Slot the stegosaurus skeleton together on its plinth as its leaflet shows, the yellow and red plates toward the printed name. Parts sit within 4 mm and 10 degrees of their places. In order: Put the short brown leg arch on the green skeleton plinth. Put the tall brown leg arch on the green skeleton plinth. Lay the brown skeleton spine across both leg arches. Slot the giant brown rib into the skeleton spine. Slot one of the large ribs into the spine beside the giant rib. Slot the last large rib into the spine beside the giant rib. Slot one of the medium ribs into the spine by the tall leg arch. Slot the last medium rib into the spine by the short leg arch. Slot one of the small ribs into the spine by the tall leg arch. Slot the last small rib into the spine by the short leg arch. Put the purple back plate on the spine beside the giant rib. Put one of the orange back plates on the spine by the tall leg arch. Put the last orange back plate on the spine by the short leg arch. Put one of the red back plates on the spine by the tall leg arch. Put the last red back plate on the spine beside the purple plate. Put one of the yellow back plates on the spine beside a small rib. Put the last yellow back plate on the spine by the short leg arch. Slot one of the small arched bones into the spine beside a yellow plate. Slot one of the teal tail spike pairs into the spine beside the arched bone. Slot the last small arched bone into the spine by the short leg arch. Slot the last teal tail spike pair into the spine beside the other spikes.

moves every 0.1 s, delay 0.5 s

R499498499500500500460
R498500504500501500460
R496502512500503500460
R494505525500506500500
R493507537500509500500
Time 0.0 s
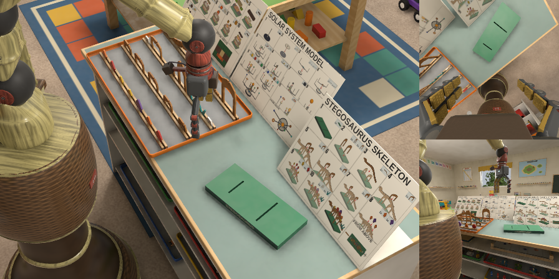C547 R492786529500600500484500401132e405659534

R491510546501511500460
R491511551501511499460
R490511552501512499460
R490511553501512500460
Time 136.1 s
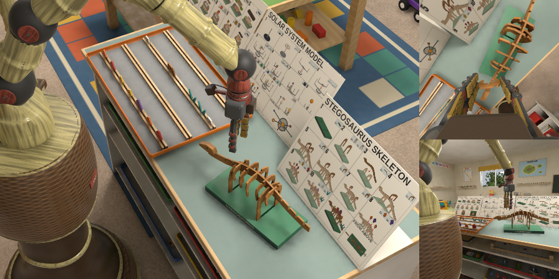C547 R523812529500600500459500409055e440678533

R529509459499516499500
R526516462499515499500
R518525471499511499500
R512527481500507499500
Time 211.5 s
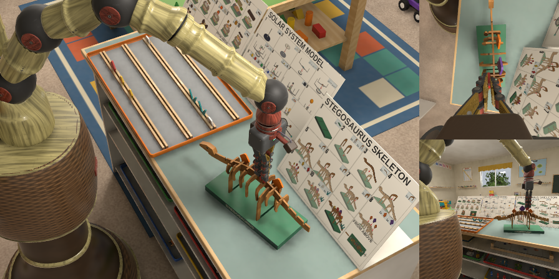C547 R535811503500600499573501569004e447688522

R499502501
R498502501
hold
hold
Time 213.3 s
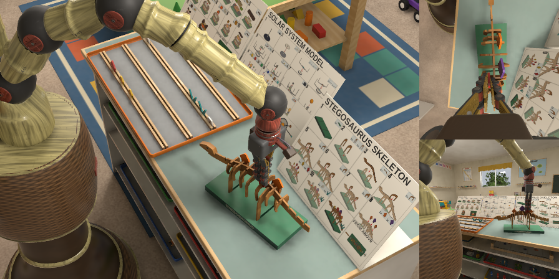C547 R535816503500600500573500569004e449690521

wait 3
R499499501
hold
R499500501
R499500500500500500510
R498500500500500500507
hold
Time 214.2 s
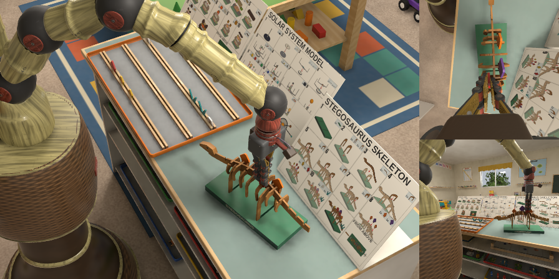C547 R535816503500600500573500569004e449690521

hold
R499498501
hold
hold
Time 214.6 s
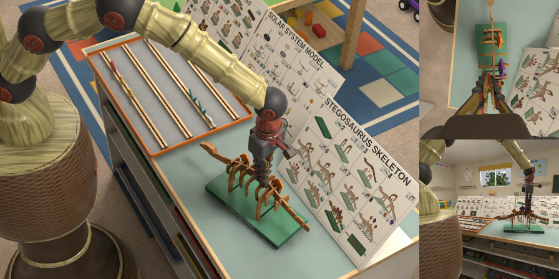C547 R535816503500600500573500569004e449690521

hold
R499489501
R498479501
R497468502
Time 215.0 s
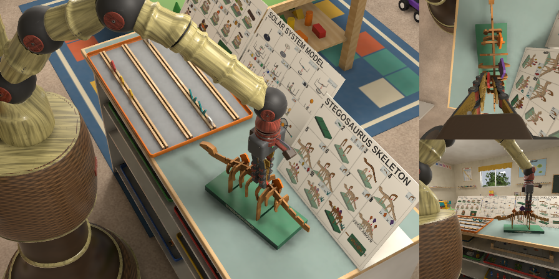C547 R535816503500600500573500569013e449690521

R494465506500500500507
R490471514500501500500
R482484524
R474496535500502501500
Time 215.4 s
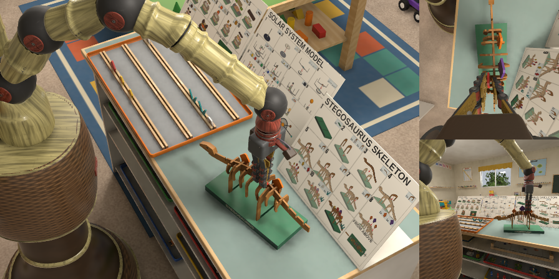C547 R536814503500600500573500569013e447688521

R468502542
R465506545500502500500
R464507545500502500500
R465507545500502500500
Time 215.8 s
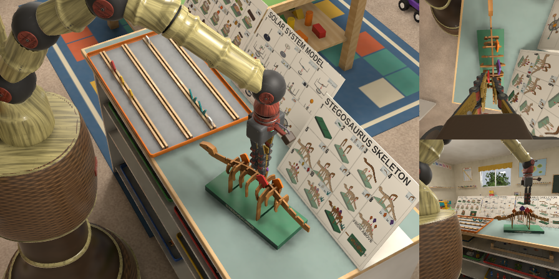C547 R531802508500600500573500568014e441681525

R466508544501502501500
R465508544501502501500
R466508544501502501500
R465508544501502500500
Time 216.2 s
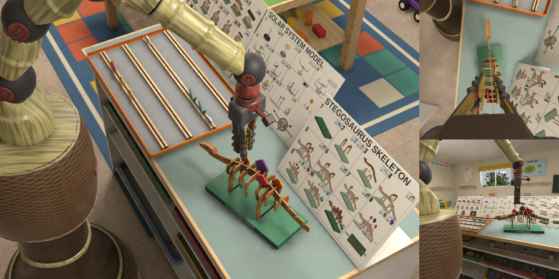C547 R517805526501600499575500566020e432674533

R465508544501502500500
R465508544501502500500
R466507544
R466508543501502501500
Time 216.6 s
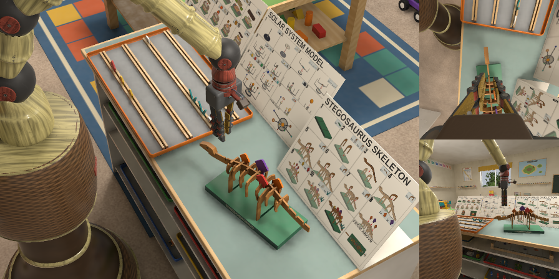C547 R503809545500600499577500564020e425670541

R466508543501502501500
R466508543501502500500
R465508544501502500500
R465508544501502501500
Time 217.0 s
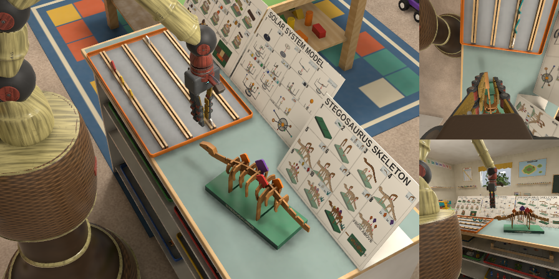C547 R488813564501600499579500561020e418668549

R466508544501502501500
R466508543501502501500
R466508543501502500500
R466508544502502500500
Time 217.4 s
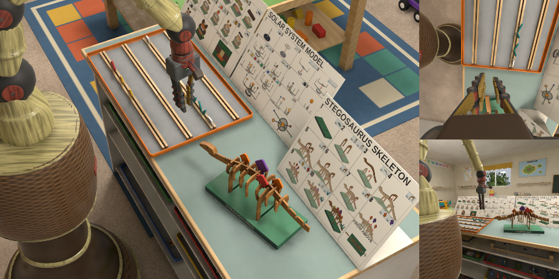C547 R476817580501600499581500559020e412667558

R465508544502502501500
R465508544501502501500
R466508544501502500500
R466508545502502500500
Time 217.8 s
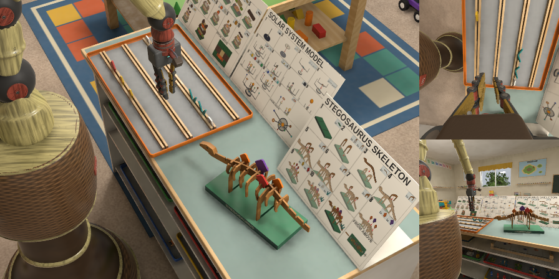C547 R461821599501600498582500557020e408668567

R466508544502502501500
R465509544501502501500
R466508545501502501500
R466508544501502501500
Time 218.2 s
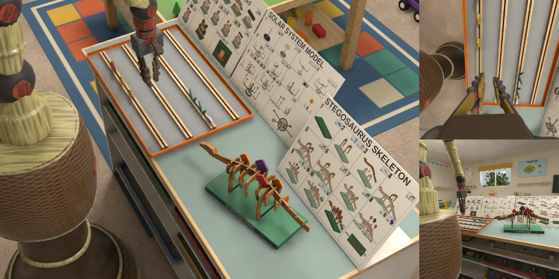C547 R445825620501600499584500554020e403670577

R466508544501502500500
R465509544501502500500
R466509544502502501500
R471512538502502501500
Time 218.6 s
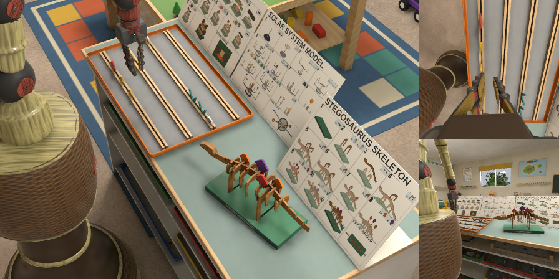C547 R430829639501600499586500552020e398674589

R478515529
R487517517
R494515508
R498511503
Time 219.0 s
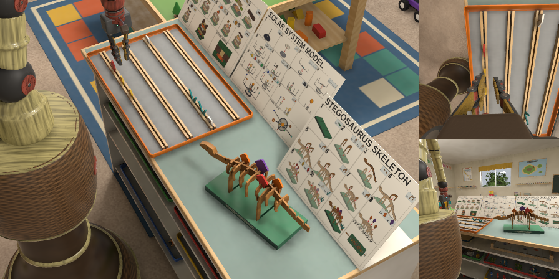C547 R417833655501600499587499549020e392680601

R499506500
R499502499
hold
hold
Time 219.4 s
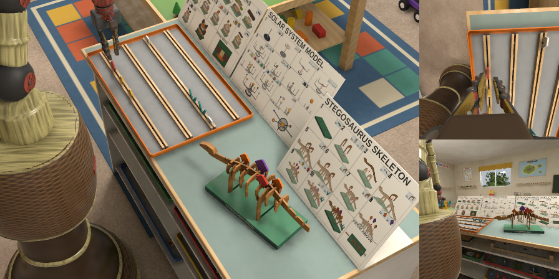C547 R409841666501600500588500548020e390686609

hold
hold
hold
R500499498
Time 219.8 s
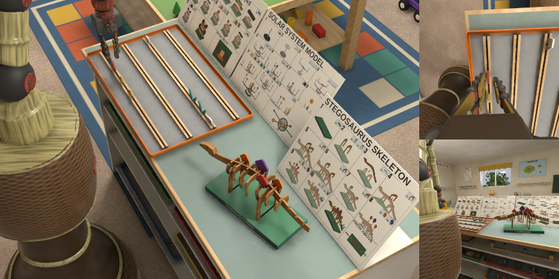C547 R409843666500600500588499548020e390687610

R500499497
hold
hold
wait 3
R499498499
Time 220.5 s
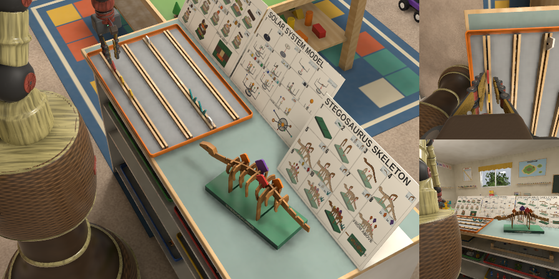C547 R409843666500600500588499548020e391687610

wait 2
R498501498
R498505497
R498510497
R499512499
R499512499
R499510499
R500507499
R500504499
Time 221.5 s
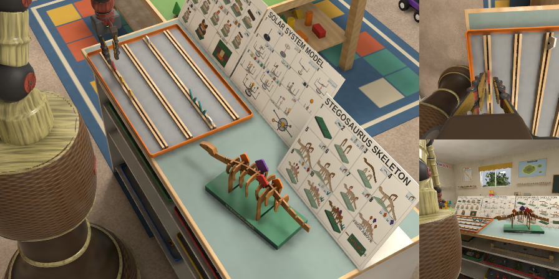C547 R409846665500600500588499548020e391689611

R499502499
hold
hold
R499498499500500500480
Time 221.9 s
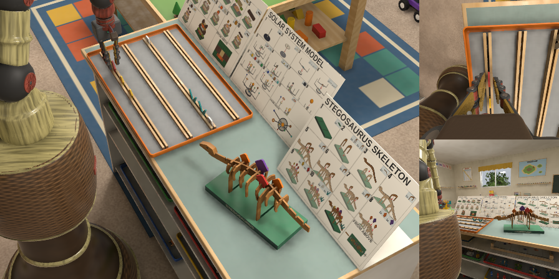C547 R409851665500600500588500548020e392692613

hold
hold
hold
hold
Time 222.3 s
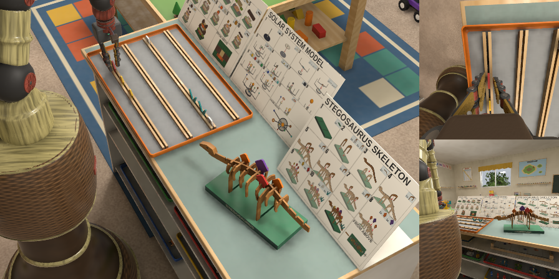C547 R409852665500600500588500548020e392693614

hold
hold
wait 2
Re503499506
R500498499
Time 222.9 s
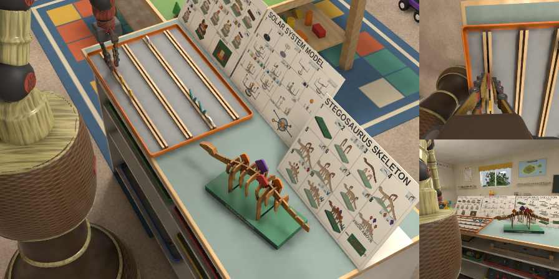C547 R409852665500600500588500548005e392693614

hold
hold
R500489499
R500479498
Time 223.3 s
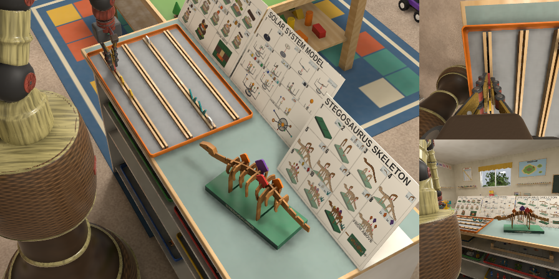C547 R409852665500600500588500548004e392693614

R504470494
R508468487
R517473476500499500500
R526481464500498500500
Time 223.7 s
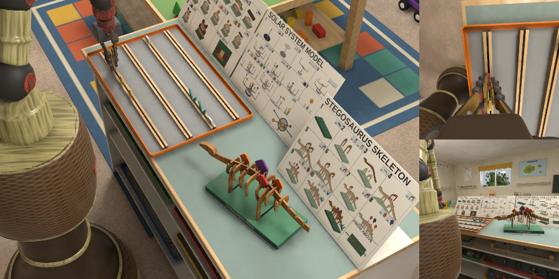C547 R409851665500600500588500548004e392692614

R531486457499498500500
R533487455499498500500
R533487454499498500500
R533487454499498499500
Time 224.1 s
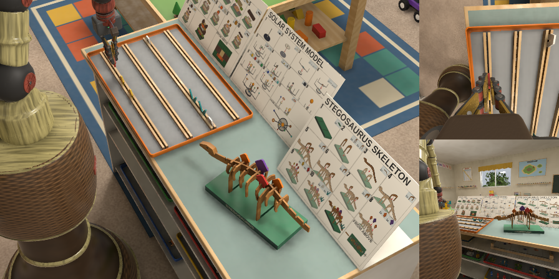C547 R412840662501600501588499548004e392683605

R533488454499498499500
R533488454499498499500
R533488454499497499500
R533488454
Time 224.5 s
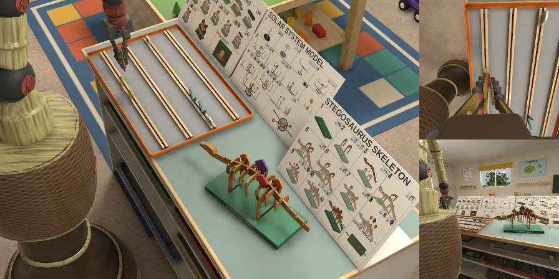C547 R425835644499600501586500551004e399677593

R533488454498498500500
R533488454498498500500
R533488454499497499500
R533488454
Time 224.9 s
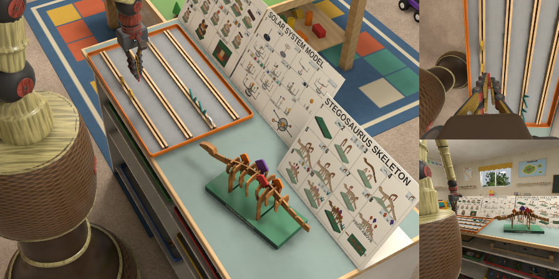C547 R440830625500600501585500553004e404672580

R534487454499498499500
R534487454498498499500
R534488454498497499500
R533488454
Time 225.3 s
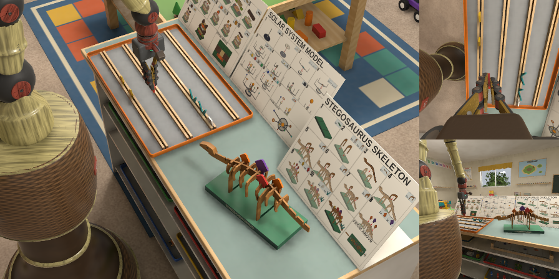C547 R454825606499600501583500556004e409669569

R534488454499498500500
R534488453499498500500
R534488453499497499500
R533488454
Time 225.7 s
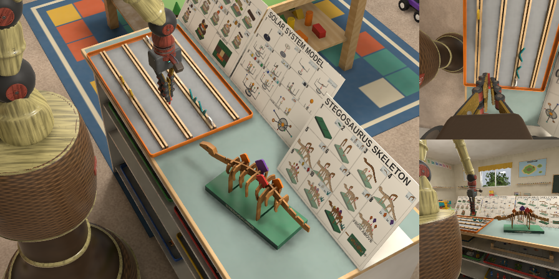C547 R470820585500600501580500559004e413668559

R534487454499498499500
R534488454499498500500
R534488454499498500500
R534488454499497499500
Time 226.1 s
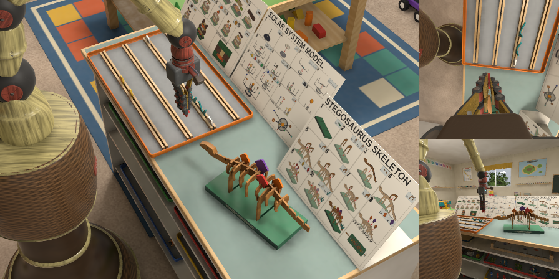C547 R483816568499600501579500561004e418668550

R534488453499497499500
R533489453
R534488454499498500500
R532489456
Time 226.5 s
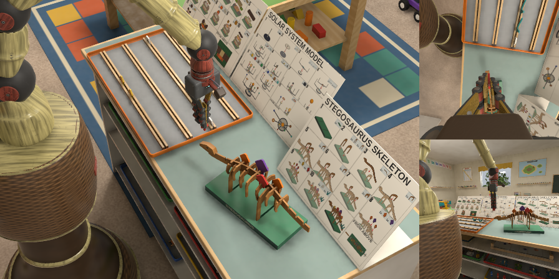C547 R497811550499600501577500564004e424670542

R528494462499498499500
R521502471499498499500
R512508482
R505512492
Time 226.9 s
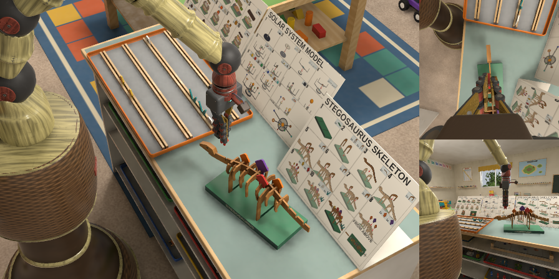C547 R514806528499600500574500567004e431674534

R501511498
R500506500
R499502500
hold
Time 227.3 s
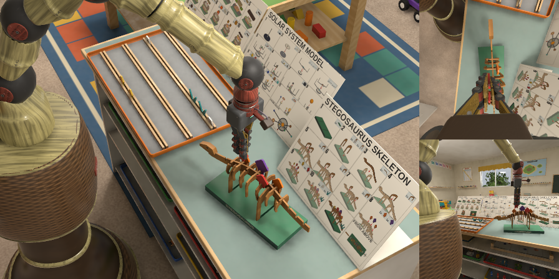C547 R523807515499600500573500569004e438679528

hold
hold
hold
hold
